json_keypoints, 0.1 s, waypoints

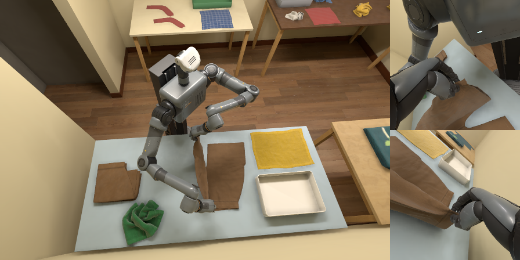R 578 -404 143, 0 0 -100, 76 65 0, 2, tips 18 42 121, 25 60 124, 6 61 124, -13 56 121. L 267 -133 256, 0 0 -100, 74 67 0, 0, tips 17 -43 121, 25 -58 124, 6 -58 124, -13 -53 121. Base. Camera 606 -540 1329, -31 35 -88, 76 65 0
{"right": {"points": [578.3, -403.4, 263.0, 569.5, -410.6, 143.1, 586.2, -396.5, 143.0], "thumb": [17.6, 42.2, 120.9], "index": [24.7, 60.0, 124.2], "middle": [5.6, 61.1, 123.9], "ring": [-13.3, 55.8, 121.1]}, "left": {"points": [267.5, -133.1, 376.0, 274.9, -126.8, 256.0, 260.0, -140.2, 256.0], "thumb": [16.7, -42.8, 121.1], "index": [24.5, -58.3, 124.4], "middle": [5.6, -58.5, 124.5], "ring": [-13.1, -53.1, 121.2]}, "base": [0.0, 0.0, 0.000]}

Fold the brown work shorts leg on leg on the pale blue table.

{"right": {"points": [596.4, -384.1, 272.5, 588.7, -390.6, 152.5, 603.9, -377.7, 152.5], "thumb": [20.9, 66.1, 108.8], "index": [23.7, 43.7, 117.7], "middle": [5.6, 52.7, 120.6], "ring": [-13.6, 56.5, 121.1]}, "left": {"points": [302.3, -98.6, 394.3, 310.5, -92.1, 274.3, 294.9, -104.6, 274.3], "thumb": [20.8, -67.9, 108.0], "index": [23.6, -40.7, 117.2], "middle": [5.6, -49.1, 120.3], "ring": [-13.2, -52.8, 121.1]}, "base": [0.0, 0.0, 0.001]}
